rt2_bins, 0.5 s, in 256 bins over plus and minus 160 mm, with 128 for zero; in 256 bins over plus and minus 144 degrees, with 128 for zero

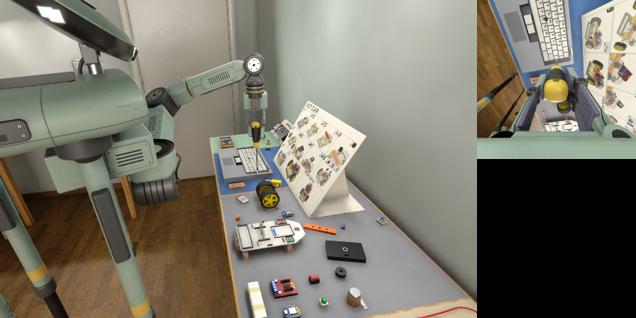R 648 142 196, 0 0 -100, 85 -53 0, 31. Base. Camera 125 -665 555, 43 79 -44, 86 -50 -5

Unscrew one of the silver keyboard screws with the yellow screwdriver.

0 130 126 128 128 128 72 209 128 128 128
